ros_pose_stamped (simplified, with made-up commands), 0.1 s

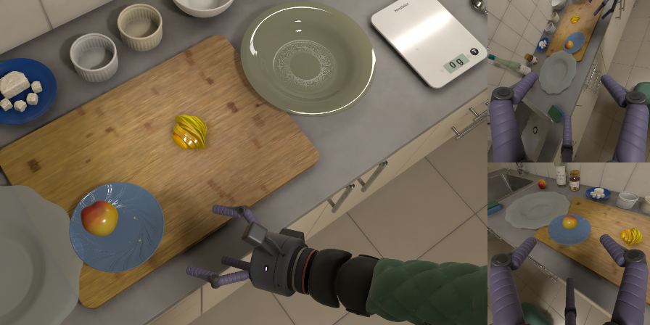R 598 -199 143, 75 51 -43, 66 -60 45, 102. L 452 194 335, 61 -52 -59, -71 -69 -12, 102. Camera 430 -72 953, 28 -29 -92, -58 -81 7
right_pose: {position: {x: 0.5977, y: -0.1986, z: 0.1426}, orientation: {x: -0.717, y: -0.447, z: -0.535, w: 0.020}}
right_gripper: {position: 0.1020}
left_pose: {position: {x: 0.4522, y: 0.1938, z: 0.3348}, orientation: {x: 0.811, y: -0.370, z: 0.435, w: 0.124}}
left_gripper: {position: 0.1020}

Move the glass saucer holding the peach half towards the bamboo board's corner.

finished: true
